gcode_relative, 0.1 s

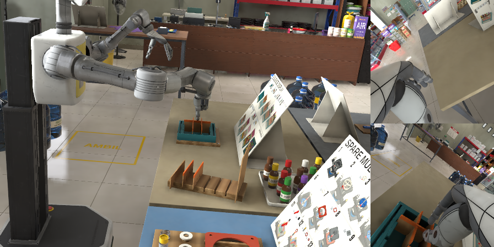R 643 -16 88, 1 15 -99, 14 98 15, 4, tips 16 36 135, 17 65 136, 7 48 78, -11 43 71. L 454 501 246, 0 0 -100, -100 0 0, 104, tips 9 10 133, 25 -112 135, 7 -113 135, -11 -113 131. Base. Camera 447 -1812 655, 7 94 -32, 100 -5 7

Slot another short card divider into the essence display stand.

T1 G91 G1 X-1.2 Y-19.7 Z10.2 A-0.1 B-0.1 C-3.3 S4.2
T1 M100 (middle) 0.0 0.5 2.0
